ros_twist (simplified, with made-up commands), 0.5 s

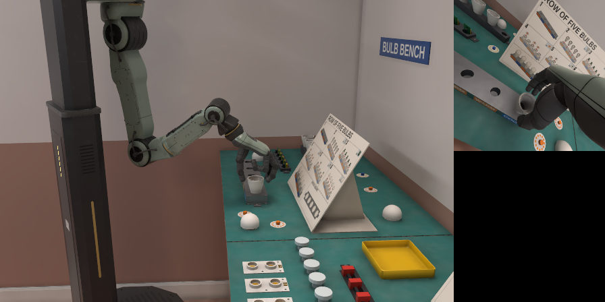R 373 -344 86, 0 0 -100, 87 -49 0, 65, tips 20 14 149, 31 98 150, 8 98 150, -14 48 80. Base. Camera -460 -1529 593, 50 82 -28, 85 -53 -2

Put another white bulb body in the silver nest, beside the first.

twist: {linear: {x: 0.141, y: 0.083, z: 0.055}, angular: {x: 0.00, y: 0.00, z: 0.00}}
gripper: {position: 0.071}
thumb: {thumb_x: 0.000, thumb_y: -0.003, thumb_z: 0.000}
index: {index_x: 0.000, index_y: 0.004, index_z: 0.000}
middle: {middle_x: 0.000, middle_y: 0.003, middle_z: 0.000}
ring: {ring_x: 0.000, ring_y: 0.000, ring_z: 0.000}
cmd_vel: {linear: {x: 0.000, y: 0.000}, angular: {z: 0.000}}
